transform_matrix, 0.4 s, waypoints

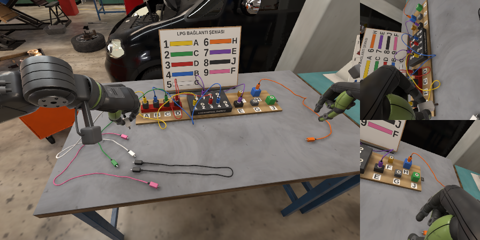R 494 -395 1037, 3 17 -98, 98 -17 0, 12, tips 15 28 124, 15 66 125, 6 44 74, -10 40 66, -21 39 60. L 420 178 1044, 27 22 -94, -63 77 0, 2, tips 16 -34 124, 16 -58 126, 7 -45 62, -10 -43 56, -22 -42 51. Base. Head 4 45. Camera 103 5 1375, 70 5 -71, 7 -100 0
right matrix: 0.171 0.985 0.035 0.494 0.970 -0.175 0.170 -0.395 0.173 0.004 -0.985 1.037; gripper: 0.012; thumb: 0.015 0.028 0.124; index: 0.015 0.066 0.125; middle: 0.006 0.044 0.074; ring: -0.010 0.040 0.066; little: -0.021 0.039 0.060
left matrix: -0.726 -0.633 0.269 0.420 -0.592 0.774 0.223 0.178 -0.350 0.003 -0.937 1.044; gripper: 0.002; thumb: 0.016 -0.034 0.124; index: 0.016 -0.058 0.126; middle: 0.007 -0.045 0.062; ring: -0.010 -0.043 0.056; little: -0.022 -0.042 0.051
base: 0.000 0.000 0.000
head: 0.067 0.790

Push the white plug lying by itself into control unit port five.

right matrix: 0.171 0.985 0.034 0.494 0.970 -0.175 0.170 -0.395 0.174 0.004 -0.985 1.037; index: 0.014 0.066 0.125; middle: 0.006 0.044 0.075; ring: -0.010 0.041 0.066; little: -0.021 0.039 0.059
left matrix: -0.726 -0.633 0.269 0.421 -0.592 0.774 0.224 0.178 -0.350 0.003 -0.937 1.044; gripper: 0.000; thumb: 0.017 -0.049 0.119; index: 0.018 -0.042 0.120; middle: 0.006 -0.045 0.063; ring: -0.010 -0.042 0.056; little: -0.021 -0.041 0.051
head: 0.065 0.790
